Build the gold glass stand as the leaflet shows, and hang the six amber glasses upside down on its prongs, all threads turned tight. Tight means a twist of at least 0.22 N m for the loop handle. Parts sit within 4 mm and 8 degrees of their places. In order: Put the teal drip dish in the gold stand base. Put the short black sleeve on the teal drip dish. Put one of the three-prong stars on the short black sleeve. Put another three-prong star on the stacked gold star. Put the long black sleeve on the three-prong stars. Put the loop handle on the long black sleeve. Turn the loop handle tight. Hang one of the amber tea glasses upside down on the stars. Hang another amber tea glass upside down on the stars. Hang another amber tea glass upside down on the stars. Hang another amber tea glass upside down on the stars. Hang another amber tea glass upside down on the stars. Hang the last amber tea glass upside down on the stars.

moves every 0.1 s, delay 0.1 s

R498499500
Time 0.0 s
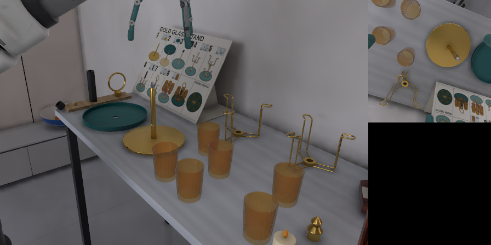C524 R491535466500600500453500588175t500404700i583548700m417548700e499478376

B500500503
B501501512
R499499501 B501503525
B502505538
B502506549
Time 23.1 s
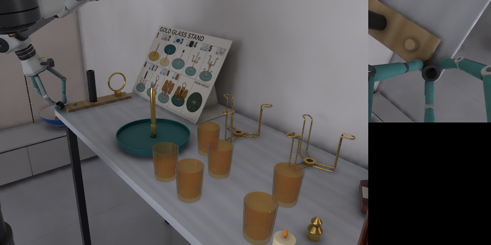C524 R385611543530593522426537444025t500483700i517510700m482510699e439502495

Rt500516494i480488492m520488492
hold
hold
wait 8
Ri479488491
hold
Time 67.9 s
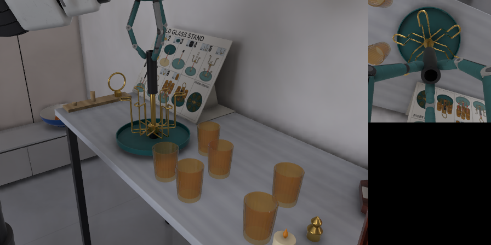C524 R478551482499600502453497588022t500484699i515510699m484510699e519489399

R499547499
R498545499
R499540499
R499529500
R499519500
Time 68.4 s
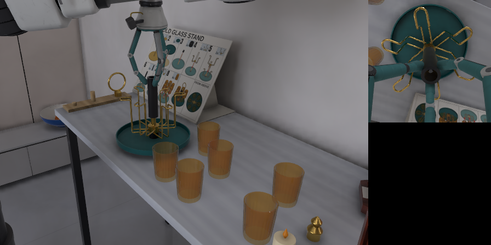C524 R478570482499600502453498588022t500484699i515510699m484510699e520494399

R498509500
R498504499
hold
hold
hold
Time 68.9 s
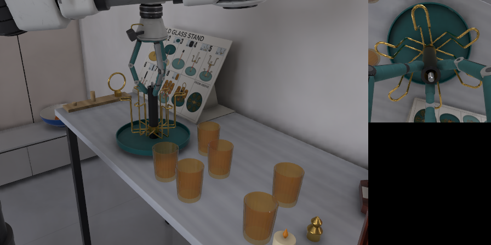C524 R478575482499600503453497588022t500484699i515510699m484510699e520496399

Rt500513496i480488492m520488492
Rt500504499i493496498m507496498
Rt500499500i500501500m499500500
Rt500499500i501501500m499501500
Rt500499500i501501500m499501500
Rt500498500i502501500m499501500
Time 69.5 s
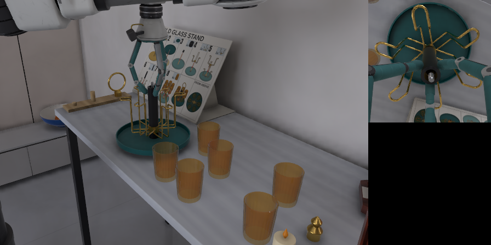C524 R478575482499600503453497588026t500482699i517511699m482511700e520496399

Rt500494500i505502500m495502500
Rt500488500i509505500m491504500
Ri508504500
hold
hold
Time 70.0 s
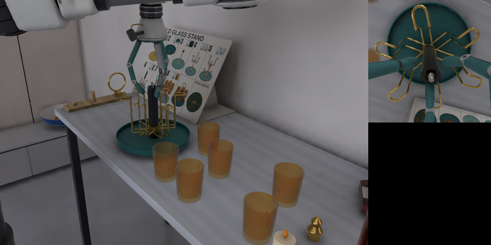C524 R478575482499600503453497588046t500471699i526515700m474515700e520496399

Rt500499501
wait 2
R499497500
R499490500
R498479501
R495466507
R490457517500499500500e497480516
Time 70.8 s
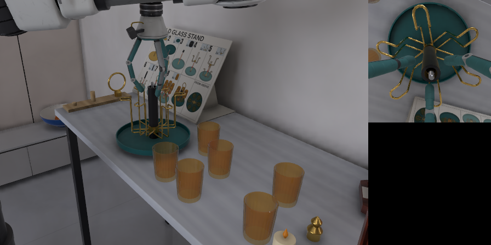C524 R478573482499600503453497588050t500469700i527516700m473516700e520496399

R481461536500498500500e493473540
R472470554499497500500
R466480567499496500500
R463486573499496500500
R462490574500496500500e472483577
